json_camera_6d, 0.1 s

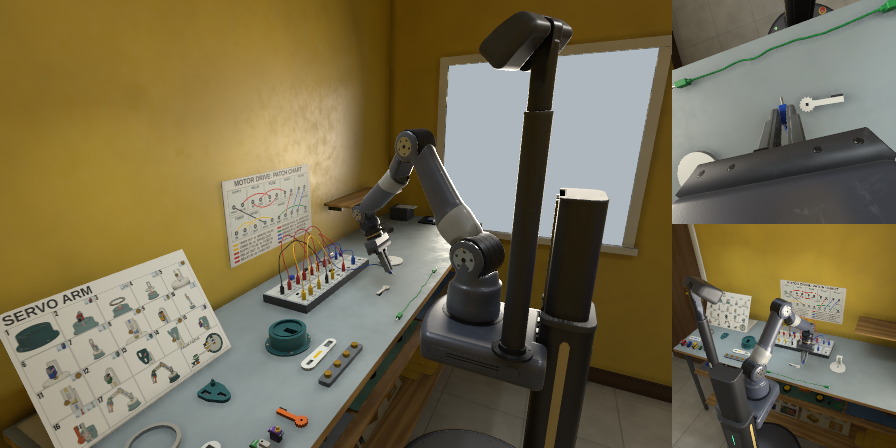R 191 160 1394, 40 92 3, -50 25 -83, 11. Base. Camera 606, -3 -96 -27
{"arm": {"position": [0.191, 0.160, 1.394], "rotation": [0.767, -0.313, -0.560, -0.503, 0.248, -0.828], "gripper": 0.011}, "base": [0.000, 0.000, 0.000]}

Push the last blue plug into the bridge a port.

{"arm": {"position": [0.164, 0.147, 1.412], "rotation": [0.853, -0.087, -0.515, -0.481, 0.254, -0.839], "gripper": 0.000}, "base": [0.000, 0.000, 0.000]}
